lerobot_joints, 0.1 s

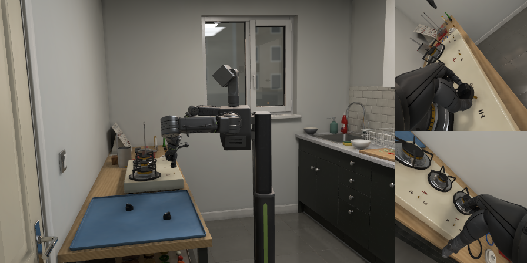R joints 94 99 -88 121 87 -59 9, 422 -398 257, -1 0 -100, 97 25 -1, 81, tips 13 -11 103, 18 89 104, 3 90 105, -10 91 102, -23 86 87. L joints 94 24 -112 114 63 -38 37, 421 -53 134, -1 1 -100, -41 91 1, 20, tips 13 -17 104, 12 -61 105, 5 -38 53, -9 -36 47, -18 -35 43. Torso joints 828. Base. Camera 61 1915 609, 10 -99 -14, -99 -10 -3
{"right_j1.pos": 94.3, "right_j2.pos": 98.8, "right_j3.pos": -88.4, "right_j4.pos": 121.3, "right_j5.pos": 87.0, "right_j6.pos": -59.0, "right_j7.pos": 9.2, "right_grip.pos": 100, "right_thumb_x.pos": 12.9, "right_thumb_y.pos": -11.0, "right_thumb_z.pos": 103.1, "right_index_x.pos": 17.6, "right_index_y.pos": 89.2, "right_index_z.pos": 103.8, "right_middle_x.pos": 3.3, "right_middle_y.pos": 90.3, "right_middle_z.pos": 104.7, "right_ring_x.pos": -10.1, "right_ring_y.pos": 90.6, "right_ring_z.pos": 102.0, "right_little_x.pos": -23.2, "right_little_y.pos": 86.4, "right_little_z.pos": 86.5, "left_j1.pos": 93.6, "left_j2.pos": 24.5, "left_j3.pos": -111.9, "left_j4.pos": 113.5, "left_j5.pos": 62.5, "left_j6.pos": -38.0, "left_j7.pos": 37.0, "left_grip.pos": 25, "left_thumb_x.pos": 12.7, "left_thumb_y.pos": -17.2, "left_thumb_z.pos": 104.3, "left_index_x.pos": 11.9, "left_index_y.pos": -61.4, "left_index_z.pos": 104.8, "left_middle_x.pos": 5.4, "left_middle_y.pos": -37.9, "left_middle_z.pos": 52.8, "left_ring_x.pos": -8.8, "left_ring_y.pos": -35.9, "left_ring_z.pos": 46.8, "left_little_x.pos": -18.4, "left_little_y.pos": -34.7, "left_little_z.pos": 42.7, "t1.pos": 827.6, "forward.pos": 0.0, "left.pos": 0.0, "turn_left.pos": 0.0}

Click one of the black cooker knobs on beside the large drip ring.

{"right_j1.pos": 94.3, "right_j2.pos": 98.8, "right_j3.pos": -88.4, "right_j4.pos": 121.3, "right_j5.pos": 87.0, "right_j6.pos": -59.0, "right_j7.pos": 9.2, "right_grip.pos": 100, "right_thumb_x.pos": 13.0, "right_thumb_y.pos": -11.0, "right_thumb_z.pos": 103.1, "right_index_x.pos": 17.6, "right_index_y.pos": 89.3, "right_index_z.pos": 103.8, "right_middle_x.pos": 3.3, "right_middle_y.pos": 90.4, "right_middle_z.pos": 104.7, "right_ring_x.pos": -10.0, "right_ring_y.pos": 90.6, "right_ring_z.pos": 102.0, "right_little_x.pos": -23.8, "right_little_y.pos": 88.8, "right_little_z.pos": 84.9, "left_j1.pos": 92.9, "left_j2.pos": 24.1, "left_j3.pos": -112.3, "left_j4.pos": 113.0, "left_j5.pos": 62.3, "left_j6.pos": -37.9, "left_j7.pos": 36.8, "left_grip.pos": 6, "left_thumb_x.pos": 12.7, "left_thumb_y.pos": -31.2, "left_thumb_z.pos": 101.3, "left_index_x.pos": 13.7, "left_index_y.pos": -48.6, "left_index_z.pos": 101.9, "left_middle_x.pos": 5.4, "left_middle_y.pos": -38.0, "left_middle_z.pos": 52.7, "left_ring_x.pos": -9.0, "left_ring_y.pos": -36.1, "left_ring_z.pos": 46.5, "left_little_x.pos": -18.1, "left_little_y.pos": -34.7, "left_little_z.pos": 42.7, "t1.pos": 827.6, "forward.pos": 0.0, "left.pos": -0.1, "turn_left.pos": 0.0}
